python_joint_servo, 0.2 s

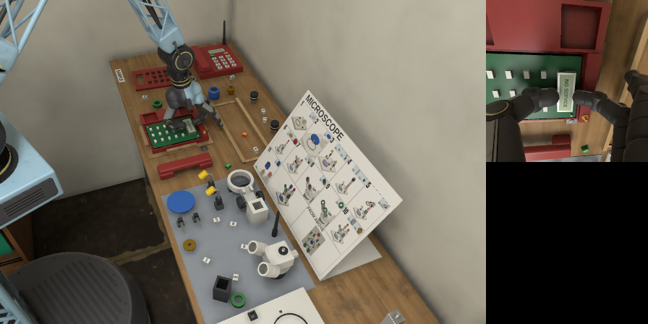R joints -8 41 -7 119 11 16 15, 649 8 36, 10 -3 -99, 92 -38 10, 18, tips 0 -23 158, 30 96 176, 0 18 160, -30 95 176. Torso joints 493. Base. Camera 21 -802 933, 51 46 -72, 70 -71 5
arm.servo_j([-0.136, 0.708, -0.130, 2.070, 0.186, 0.278, 0.258])
arm.gripper.move(0.018)
arm.move_thumb(0.000, -0.023, 0.158)
arm.move_index(0.030, 0.096, 0.176)
arm.move_middle(0.000, 0.018, 0.160)
arm.move_ring(-0.030, 0.095, 0.176)
torso.move(0.493)
base.move(0.000, 0.000, 0.000)

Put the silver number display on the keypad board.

arm.servo_j([-0.137, 0.708, -0.130, 2.070, 0.186, 0.277, 0.258])
arm.gripper.move(0.003)
arm.move_thumb(0.000, -0.020, 0.157)
arm.move_index(0.030, 0.094, 0.177)
arm.move_middle(0.000, 0.013, 0.158)
